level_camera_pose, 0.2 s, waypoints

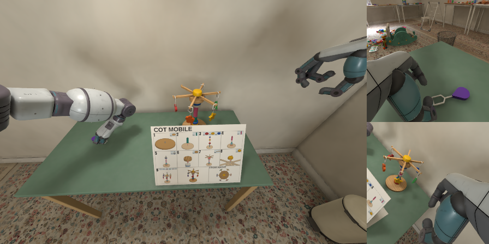R 420 198 361, 0 100 0, -43 0 90, 17, tips 24 32 133, 26 84 135, 9 54 93. L -484 588 479, -48 86 13, 31 3 95, 16, tips 24 -32 133, 25 -84 135, 9 -54 92. Base. Head -2 43. Camera 643, 0 69 73, 100 0 0
R605549340500600500457500590017t500500500i500500500m500500500 L379647370452586513531503595016t500500500i500500500m500500500 B500500500 E500500

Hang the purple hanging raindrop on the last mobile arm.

R605549340500600501458499591017t500499500 L377652372452587513531503595016t499501500i500500501
